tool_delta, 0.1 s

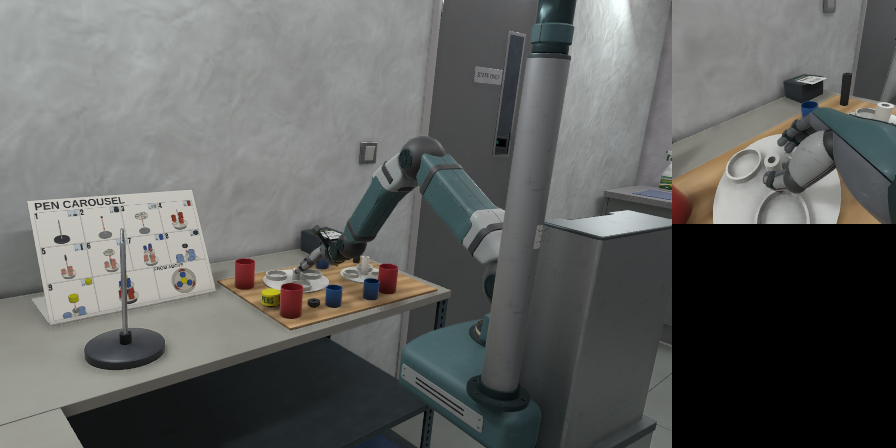R -67 507 1513, -74 65 19, 25 0 97, 42, tips 15 18 124, 21 75 126, 4 75 125. Camera 564, 2 24 97, 100 -7 0

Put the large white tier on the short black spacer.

R497499513500500500491t500504500i500494500m500495500
